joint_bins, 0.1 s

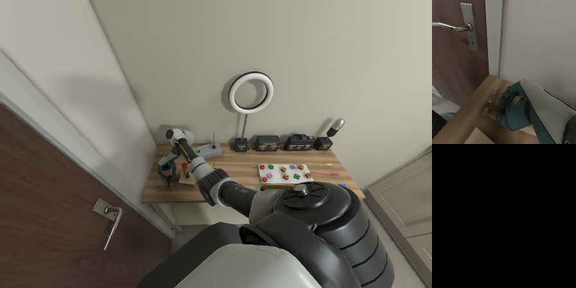R joints 38 -1 58 45 -96 -44, 502 -72 35, -44 24 -87, 50 87 -1, 19, tips 15 30 125, 23 63 126, 6 64 125, -10 40 66, -21 39 59. Torso joints 455. Base. Head -36 47. Camera 57 -49 697, 55 -39 -74, -59 -81 0

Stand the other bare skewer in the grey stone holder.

128 128 126 128 129 127 25 128 129 128 128 127 128 128 127 128 128 128 128 128 128 128 128 128 128 128 128 128
